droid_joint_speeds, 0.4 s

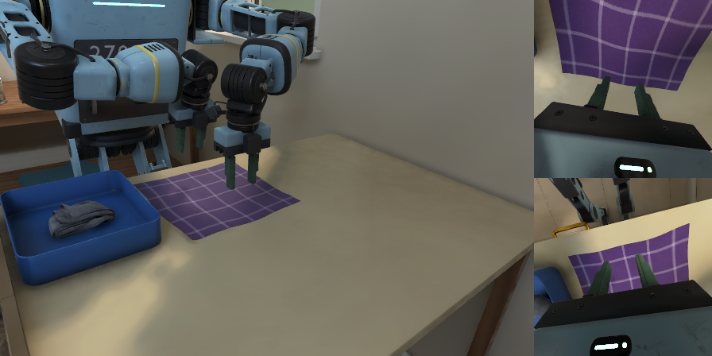R joints 91 2 -93 101 85 -88 -81, 282 75 890, -24 0 -97, -2 100 0, 43. L joints 103 19 -101 82 87 -77 -115, 519 79 887, -1 0 -100, -1 100 0, 44. Torso joints 467. Base. Camera 1143 -339 1246, -71 56 -42, 59 80 5

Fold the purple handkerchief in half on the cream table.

[-0.21, 0.00, -0.18, -0.22, -0.23, 0.18, -0.18, 0.60, -0.23, -0.09, -0.06, -0.24, -0.15, 0.17, -0.09, 0.60, 0.000, 0.000, 0.000, 0.000]
